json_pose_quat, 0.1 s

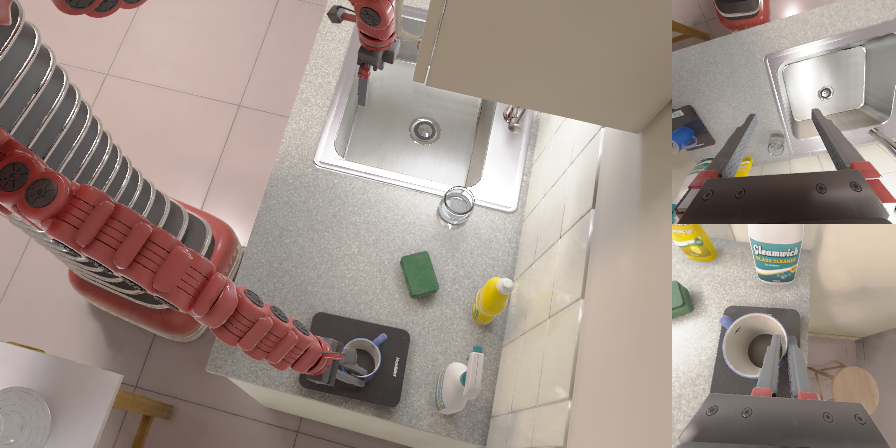R 841 -205 95, 59 9 -80, 16 -99 0, 10. L 646 301 325, 0 0 -100, 0 100 0, 80. Camera 843 -366 1355, -13 33 -94, 92 39 1
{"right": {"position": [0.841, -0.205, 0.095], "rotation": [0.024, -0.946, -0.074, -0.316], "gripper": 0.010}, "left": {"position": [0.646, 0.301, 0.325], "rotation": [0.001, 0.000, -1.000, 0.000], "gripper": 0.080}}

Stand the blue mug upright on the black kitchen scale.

{"right": {"position": [0.840, -0.205, 0.093], "rotation": [0.026, -0.946, -0.075, -0.316], "gripper": 0.000}, "left": {"position": [0.646, 0.302, 0.325], "rotation": [0.000, 0.000, -1.000, 0.000]}}
